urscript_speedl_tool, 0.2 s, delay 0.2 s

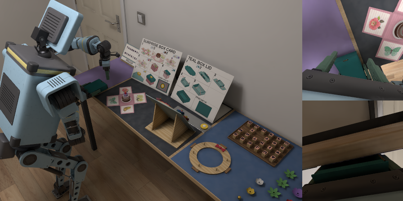R -431 1091 1549, 74 1 67, -67 0 74, 110. L -327 1008 1584, -1 100 0, 12 1 -99, 82. Base. Camera 1917, -2 62 79, 100 3 0

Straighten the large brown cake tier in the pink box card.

speedl(in_tool([-0.004, 0.000, -0.150, 0.00, 0.00, 0.00]), a=5) # right
rq_move(0) # right
speedl(in_tool([0.000, 0.000, 0.000, 0.00, 0.00, 0.00]), a=5) # left
rq_move(64) # left
set_base([0.000, 0.000, 0.00])
